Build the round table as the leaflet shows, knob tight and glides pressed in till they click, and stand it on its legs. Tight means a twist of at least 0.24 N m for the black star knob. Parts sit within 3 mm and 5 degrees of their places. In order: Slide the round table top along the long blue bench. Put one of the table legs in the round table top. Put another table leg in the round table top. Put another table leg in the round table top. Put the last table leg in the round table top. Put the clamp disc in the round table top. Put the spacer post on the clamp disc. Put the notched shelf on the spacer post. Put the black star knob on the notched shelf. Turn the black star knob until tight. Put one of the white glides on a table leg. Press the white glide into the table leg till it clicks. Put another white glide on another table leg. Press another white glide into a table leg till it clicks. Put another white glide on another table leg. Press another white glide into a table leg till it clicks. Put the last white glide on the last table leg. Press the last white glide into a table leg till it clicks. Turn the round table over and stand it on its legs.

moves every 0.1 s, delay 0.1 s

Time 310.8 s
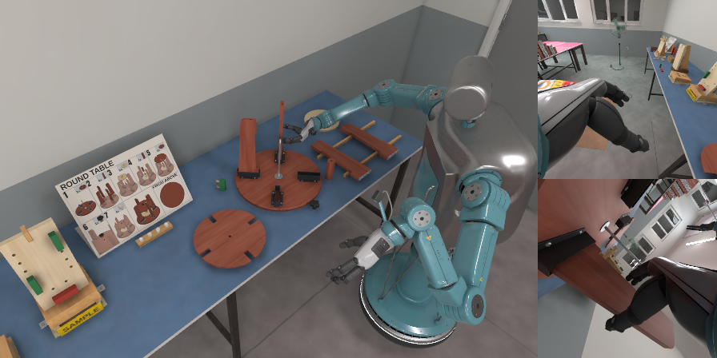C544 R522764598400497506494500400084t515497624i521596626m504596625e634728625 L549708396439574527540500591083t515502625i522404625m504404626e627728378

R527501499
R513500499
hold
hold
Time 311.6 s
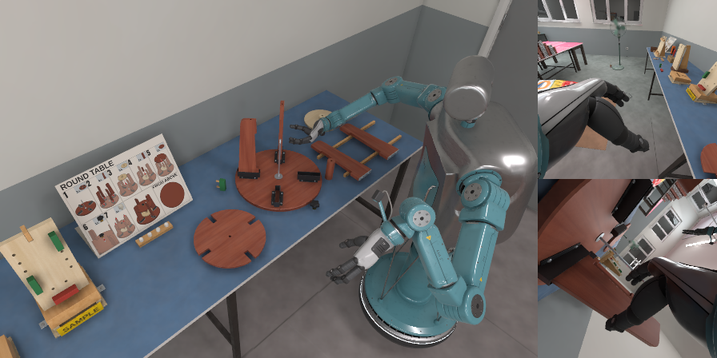C544 R533764599400497507493501400084t515497624i521596626m504596625e643727630 L548708397439574528541499591083t515502625i522404625m504404626e626728379

B491480470
B488473459
B485467449
B482463441
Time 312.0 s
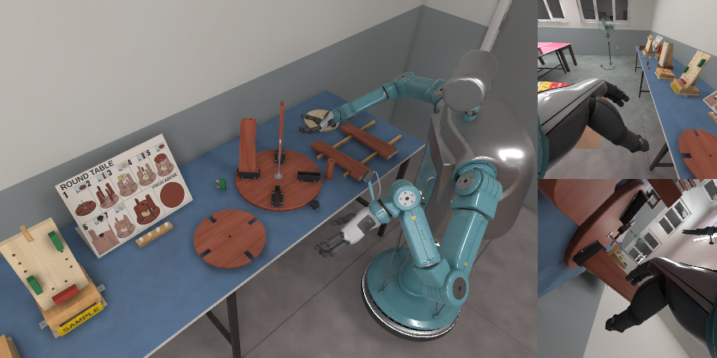C544 R551764627402497519481501402084t515497624i521596626m504596625e665727644 L543708425443574535552499585083t515502625i522404625m504404626e618728397

B480458434
B478455429
B477453425
B476452424
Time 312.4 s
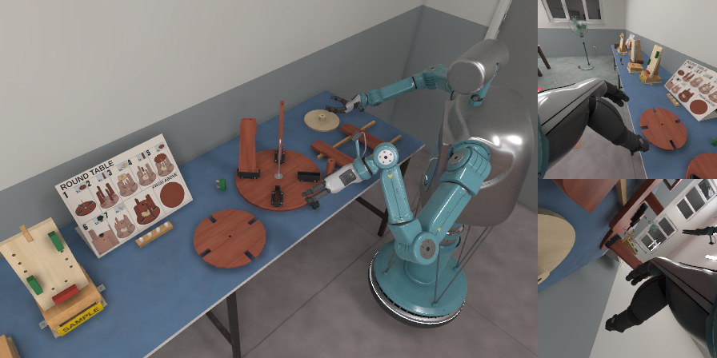C544 R593765670408497539461501408084t515497624i521596626m504596625e708727662 L541708475452575546569500572083t515502625i522404625m504404626e609728431

B476452424
B477453425
B479455429
B480458434
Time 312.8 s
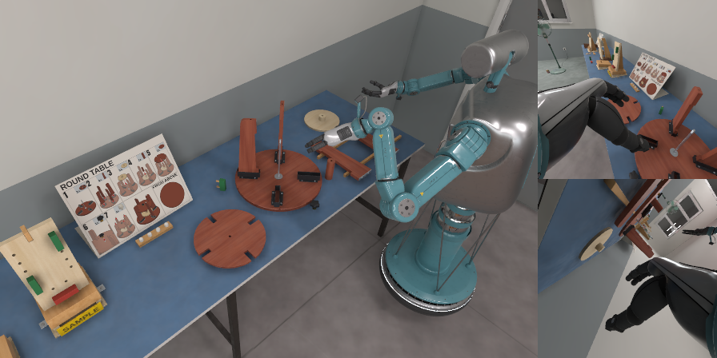C544 R640764702418497557443501418084t515497624i521596626m504596625e745727670 L550708521462575555582500557083t515502625i522404625m504404626e607728460

B482463441
B485468450
B489474460
B492481470
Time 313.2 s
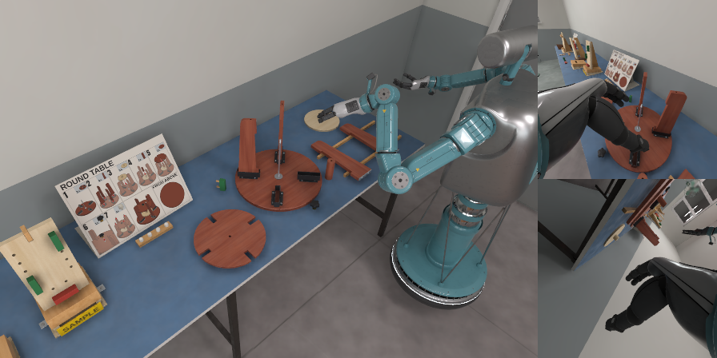C544 R684764720429497570430501429084t515497624i521596626m504596625e784727671 L565708557472575560591500542083t515502625i522404625m504404626e610728489

B495488481
hold
hold
hold
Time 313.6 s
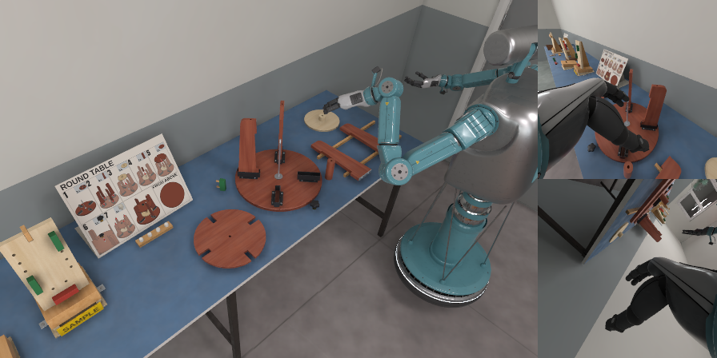C544 R696764724432497573427501432084t515497624i521596626m504596625e797727670 L569708567475574562592500538083t515502625i522404625m504404626e613728499

hold
hold
hold
hold
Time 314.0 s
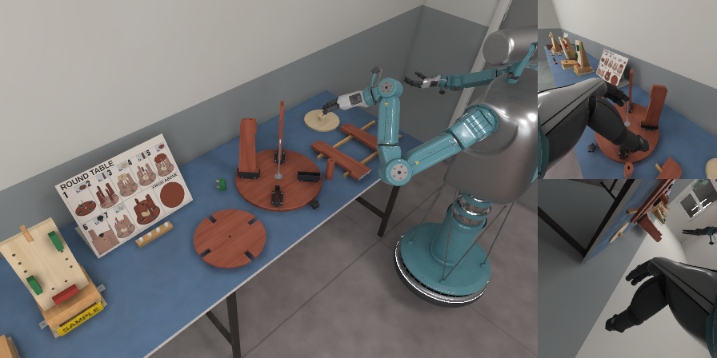C544 R696764724432497573426501432084t515497624i521596626m504596625e797727670 L569708567475574562592500538083t515502625i522404625m504404626e613728499

hold
hold
L494510521498502496500e493487503
L489520540496504491500e487479514
L490526545494504486500e486487530
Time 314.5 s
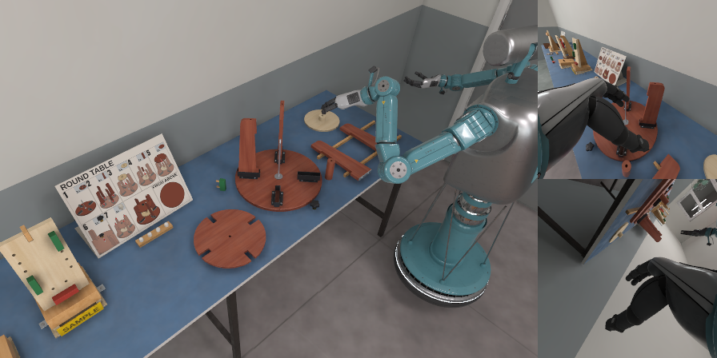C544 R696764724432497573426501432084t515497624i521596626m504596625e797727670 L567712574481578560593495536083t515502625i522404625m504404626e610724502

L498527541494503483500e488494538
L506526535494502482500e490492533
L512524528493501483500e492489526
L517523522492499483500e494488523
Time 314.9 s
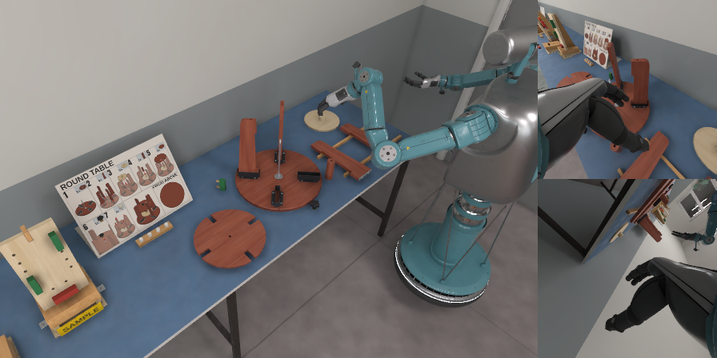C544 R696764724432497573426501432084t515497624i521596626m504596625e797727670 L569724589503585552591475534083t515502625i522404625m504404626e606720516

L520524520491497483500e495489523
L521526521489496485500e496490526
L520529523486495488500e497490531
L518530528484495492500e499487537
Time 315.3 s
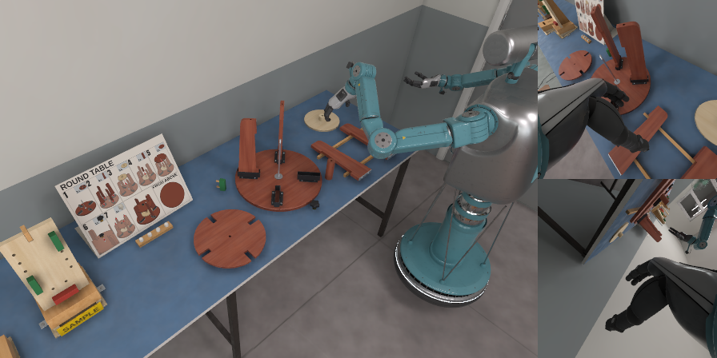C544 R696764724432497573426501432084t515497624i521596626m504596625e797727670 L579735597520590539582463544083t515502625i522404625m504404626e604716527

L515531532483494496500e501483543
L512533536482494501500e505482550
L509534539482495505500e511483556
L507535542484496508500e519486561
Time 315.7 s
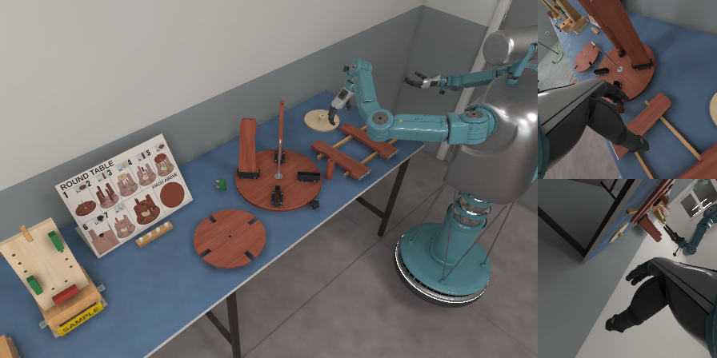C544 R696764724432497574426501432084t515497624i521596626m504596625e797727670 L584749611518597516577476559083t515502625i522404625m504404626e606709548

L506536543487496510500e528493563
L508537542491498511500e534505559
L513538540494500510500e538514552
L523539533499501507500
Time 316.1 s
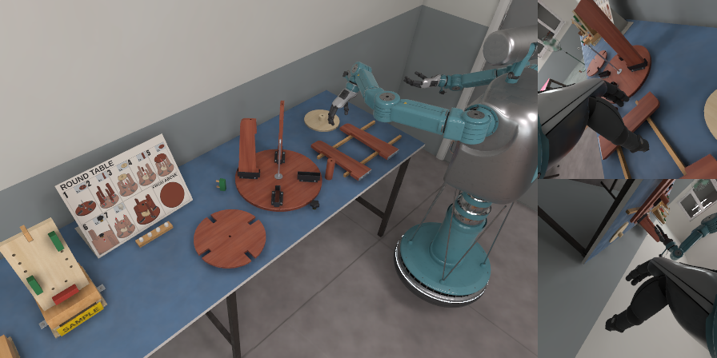C544 R696764724432497574426501432084t515497624i521596626m504596625e797727670 L586762626506600502576494564083t515502625i522404625m504404626e616708567

L532537526504502504500
L542531515506502501500
L549522505505501499500
L553512495502499499500
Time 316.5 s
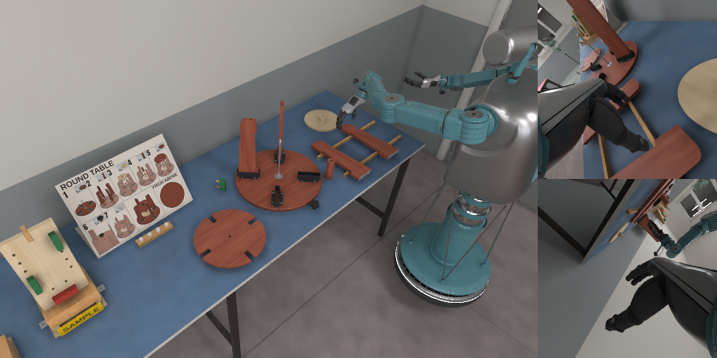C544 R696764724432497573426501432084t515497624i521596626m504596625e797727670 L603777635501600507578494563083t515502625i522404625m504404626e625718576

L554503489499497499500e499505497
L553499485496496500500e502494504
L548500484493495501500e506489510
L534514488494496501500e509495511
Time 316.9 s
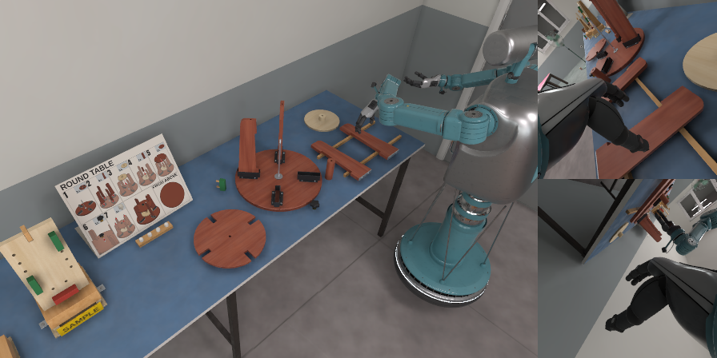C544 R696764724432497573426501432084t515497624i521596626m504596625e797727670 L622777631500600505575497566083t515502625i522404625m504404626e625718576

L517527493496497500500e510504508
L506522497
hold
hold
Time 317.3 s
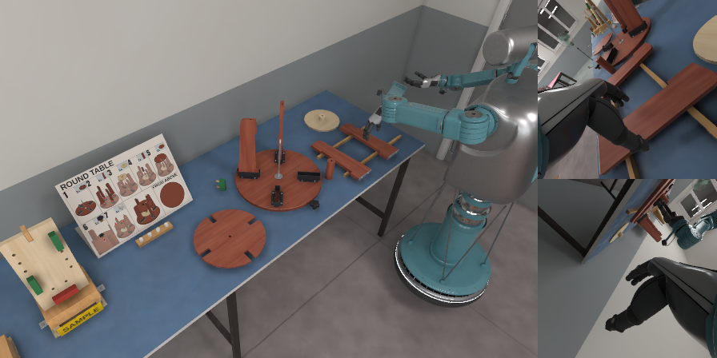C544 R696764724432497573426501432084t515497624i521596626m504596625e797727670 L629785628500600500573500569083t515502625i522404625m504404626e629719579

L500500500
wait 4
L500500501
hold
hold
hold
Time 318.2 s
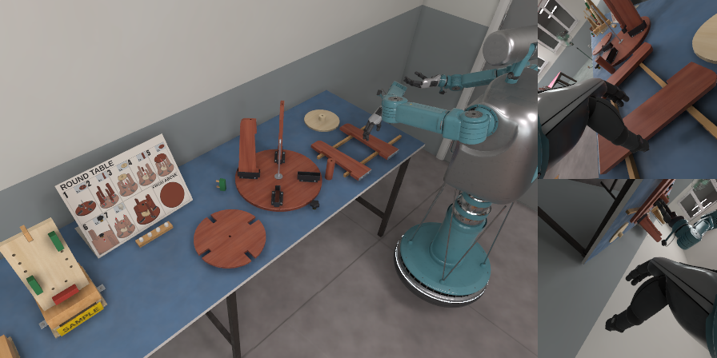C544 R696764724432497573426501432084t515497624i521596626m504596625e797727670 L629785628500600500573500569083t515502625i522404625m504404626e629719579

L500509500
L500518499
L500519499
L500515500t500498500i499503500m500502500
L500512500t500493500i499508500m500508500
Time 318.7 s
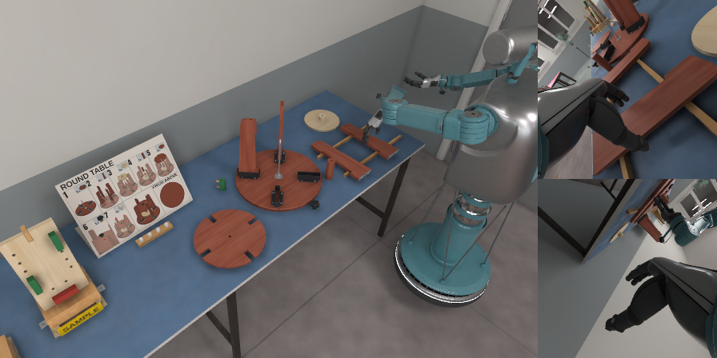C544 R696764724432497573426501432084t515497624i521596626m504596625e797727670 L629791628500600500573500569083t515502625i522404625m504404626e630722579

L500511500t500489500i500512500m500511500
L500507500t500490500i500512500m500512500
Lt500490500i500511500m500512500
Lt500497500i500502500m500501499
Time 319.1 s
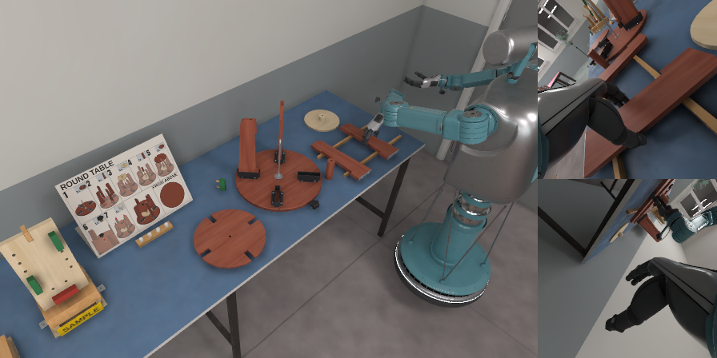C544 R696764724432497573426501432084t515497624i521596626m504596625e797727670 L629795628500600500573500569064t515493625i521415625m504414626e632724580

Lt501484499i500508500m500503499
Lt502471496i500516498m501507498
Lt502468495i499519497m501510498
R500499501498501500500 Lt502467494i499522497m500513498
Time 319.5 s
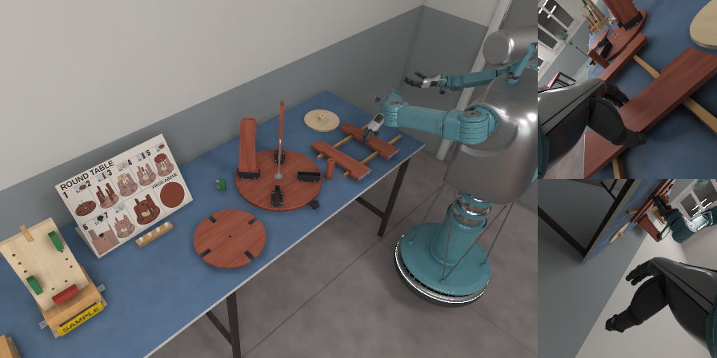C544 R696764724432497573426501432084t515497624i521596626m504596625e797727670 L629795628500600500573500569061t515492625i521416626m504415625e632724580

R500492506490505497500 L499498500
R500484512481510495500 L499494500
R499477513476512494500 L498482500501501500500
R498476510474513495500 L495470500502501500500
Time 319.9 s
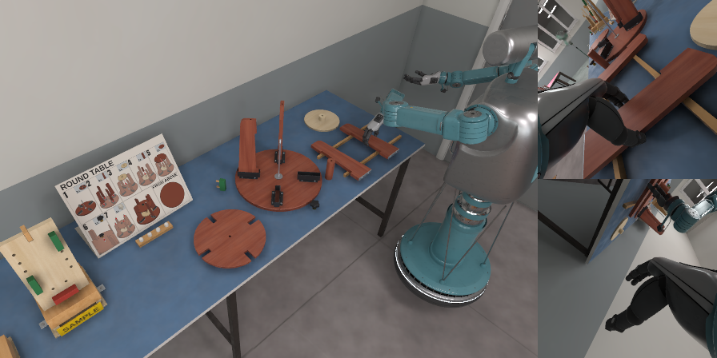C544 R696761728440514579420493440084t515497624i521596626m504596625e800722671 L629794628500600500573500568060t516491625i521417625m504415625e630723579

R494480503474512500500 L478467499506504499500e474477484
R490487495473510504500 L462470497510508498500e465475471
R486493489473508508500 L451473494514510497500e461477459
R485495486473507510500 L449473492516510498500e463480452
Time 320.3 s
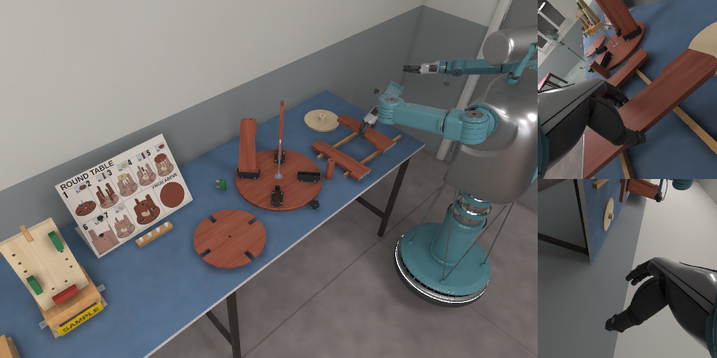C544 R694755729451541577413476458084t515497624i521596626m504596625e800720671 L621782628501600508577494564060t516491625i521416625m504415625e621716573

R485499483474506511500 L450472489516510499500e467482448
R484501482474506512500 L452471486517510500500e472484444
R484503482474506513500 L454469483518509501500t500467494e477486441
R484505480475506514500 L458469481518509502500e483488439
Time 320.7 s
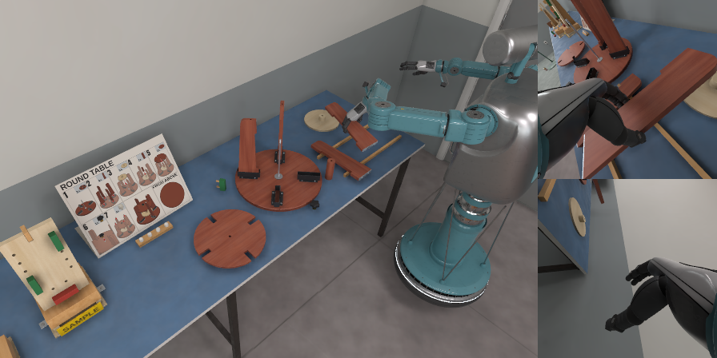C544 R687755720449562559417447484084t515497624i521596626m504596625e796735666 L598769624507594533586477546060t515491625i521416625m504415625e605707545

R483508479475506514500 L461469479518508503500
R482512477475505515500 L463469477518508503500
R480518474476506515500 L465470475519507504500
R477523471478507514500 L467470474519507504500
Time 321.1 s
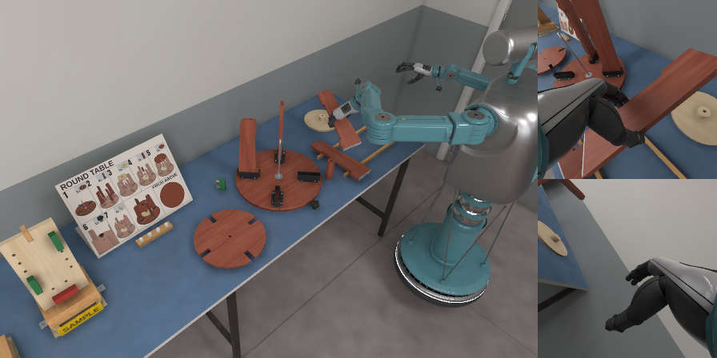C544 R680759711441569541427432509084t515497624i521596626m504596625e791748659 L583758617508584553591472531060t513491624i521416625m504415625e602704526

R474522472482510506500 L469471472518507505500
R475517476486513498500 L471472470518506506500t503468494
R484510486492510496500 L473474468518506506500
L475476467519505506500
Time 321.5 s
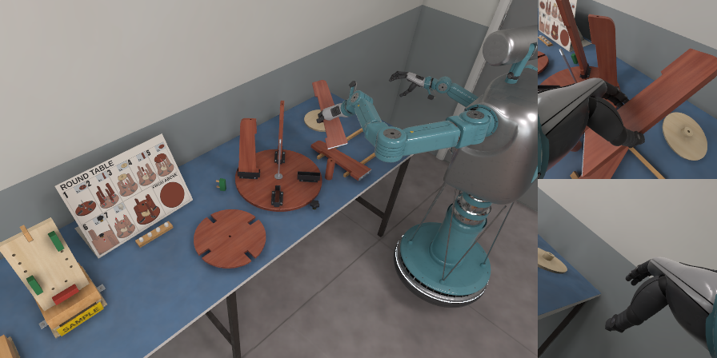C544 R670767700438573531438431538084t515497624i521596626m504596625e774767640 L570745606509568573595473514060t513491624i521417625m503415625e606704503

L478478466519505507500
R501499500500500500500 L480481465518504508500
R500499499 L481485463518504508500
L483489465518503508500t504467494
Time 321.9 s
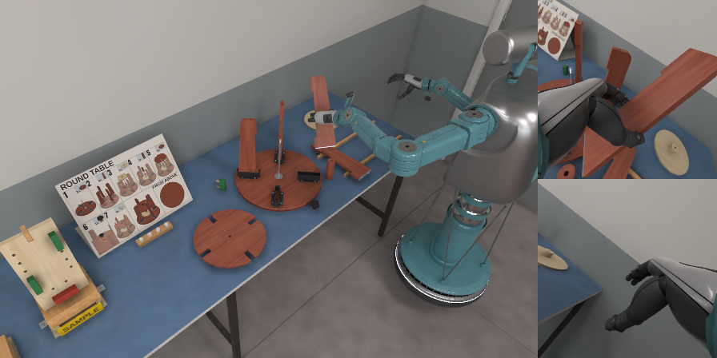C544 R669768699441574531438433542084t515497624i521596626m504596625e770769636 L561735592509548587598481500060t513491624i521417625m503415625e613702486

L488493475513501506500
L494497486507501503500
L498500492504501502500
L499501492504501502500
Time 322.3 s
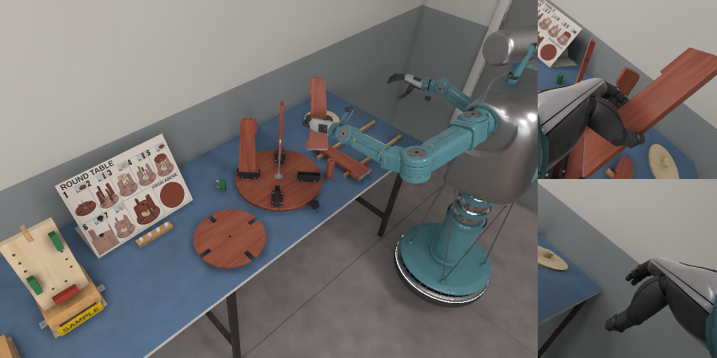C544 R669768699441574531438433542084t515497624i521596626m504596625e770769636 L555732582509531595599490494060t514491624i521417625m503415625e618701478

R500500500 L499501491504500502500
L498501492504500502500e502501497
L498500493504500502500e502502498
L497500493504499502500e502502498
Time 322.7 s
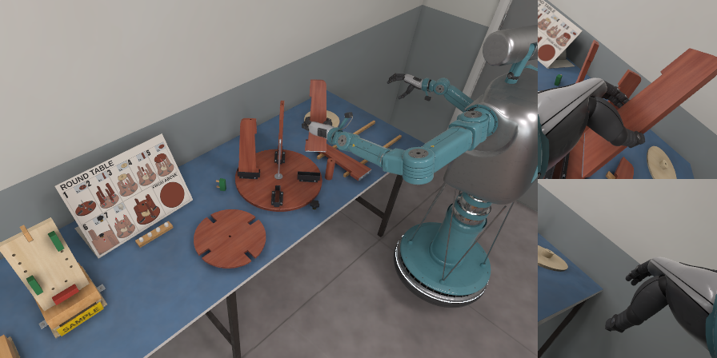C544 R669768699441574531438433542084t515497624i521596626m504596625e770769636 L555732578509526596599493493060t514491624i521417625m503415625e620701477

L498502491504500502500t505467494e503501498
L497510482509500504500e503502498
L497521470514500507500e500503500
L497532465515500509500e496506507
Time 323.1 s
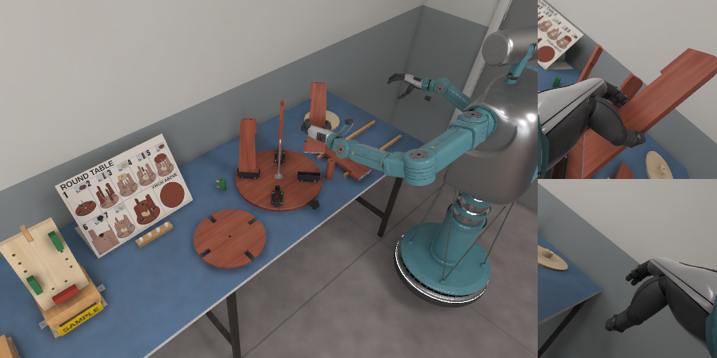C544 R669768699441574531438433542084t515497624i521596626m504596625e770769636 L553735572508516598600499493060t515491625i521417625m503415625e620702476

L500539469513500508500e489511514
L502541480509499505500e484513520
L502538490505499503500
L500522497
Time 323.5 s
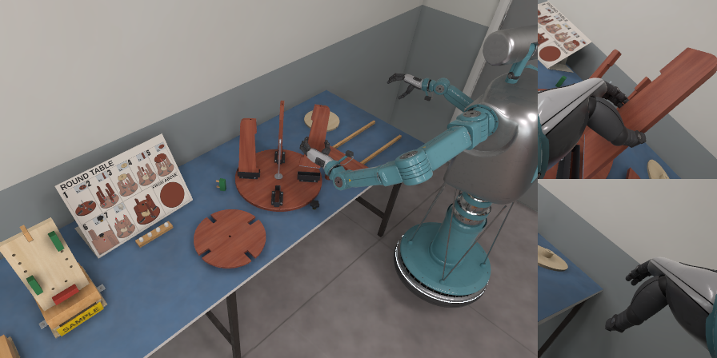C544 R669768699441574531438433542084t515497624i521596626m504596625e770769636 L553750561506501600599509494060t515491625i521417625m503415625e615707483

L501511500
hold
hold
hold
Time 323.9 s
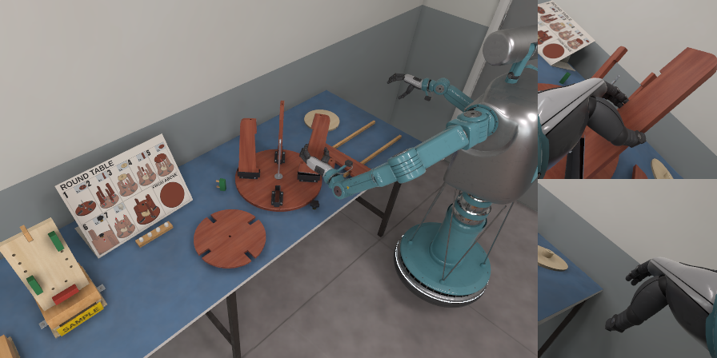C544 R669768699441574531438433542084t515497624i521596626m504596625e770769636 L553755561506500600599510494060t515491625i521417625m503415625e614708485

hold
L499501501t502467494
L498503502
L499505501
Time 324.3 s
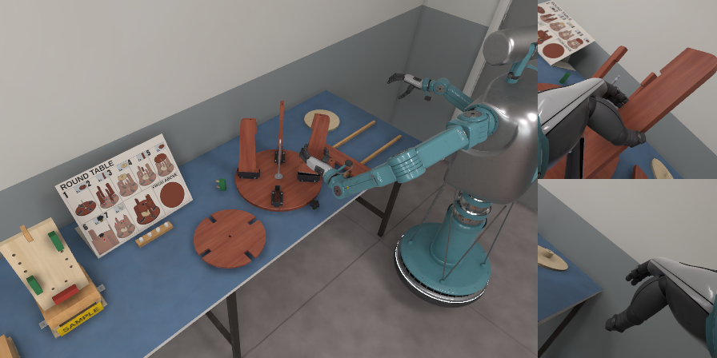C544 R669768699441574531438433542084t515497624i521596626m504596625e770769636 L553755561506500600599510494060t515491625i521417625m503415625e614708486

L500505500
L501504500
L502503500
L504503500
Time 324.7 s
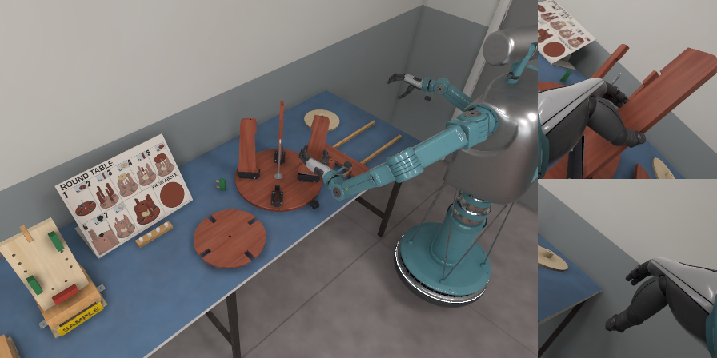C544 R669768699441574531438433542084t515497624i521596626m504596625e770769636 L553757561506500600599510494060t515491625i521417625m503415625e613709487

L506502500
L506501500
L504500500
L501502500500501499500
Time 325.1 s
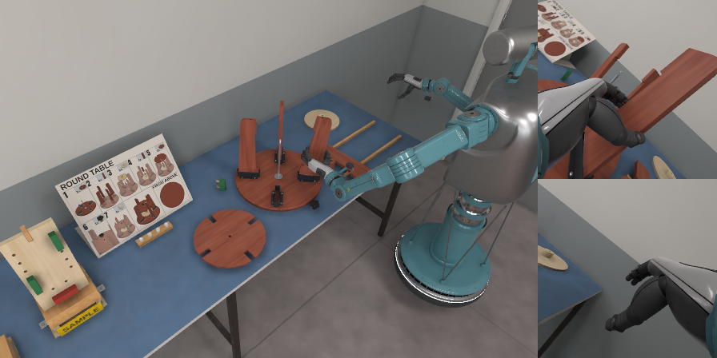C544 R669768699441574531438433542084t515497624i521596626m504596625e770769636 L555758561506500600599510494060t514491624i521417625m503415625e614709487

L498503500500501497500
L496504500500500497500
L496503500500500497500
L496503500499500497500
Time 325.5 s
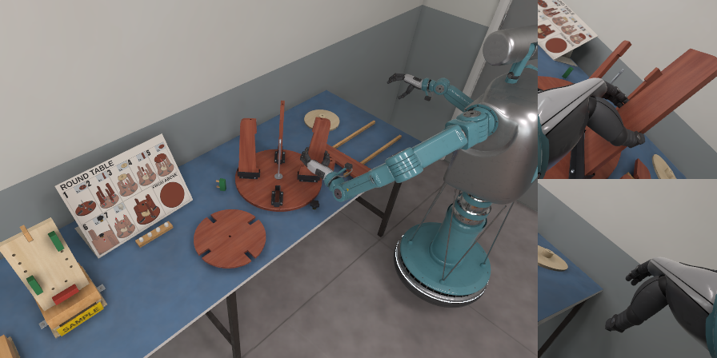C544 R669768699441574531438433542084t515497624i521596626m504596625e770769636 L554760561506500600600507494060t514491624i521417625m504415625e613710488

L496503500499500496500
L496503501
L496503501500500497500
L495504500500500497500
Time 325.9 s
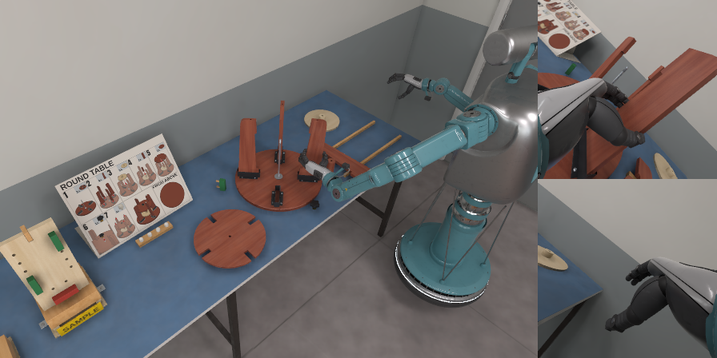C544 R669768699441574531438433542084t515497624i521596626m504596625e770769636 L552761561507501600600502493060t514491624i521417625m503415625e612710489

L496504500500500497500
L497504500
L498504500500499499500
L499505500
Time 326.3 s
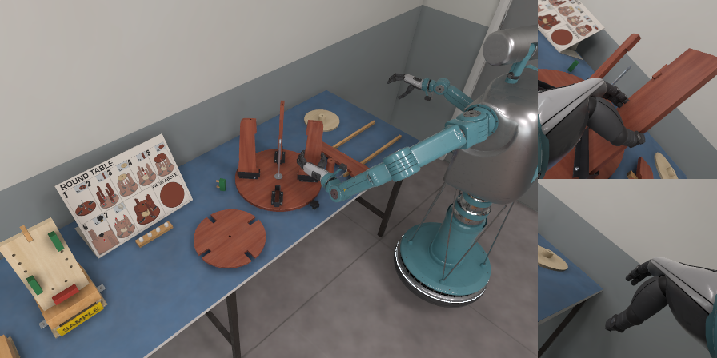C544 R669768699441574531438433542084t515497624i521596626m504596625e770769636 L551763561507500600600499493060t514491624i521417625m503415625e612711490

L500504500500500499500
hold
hold
hold
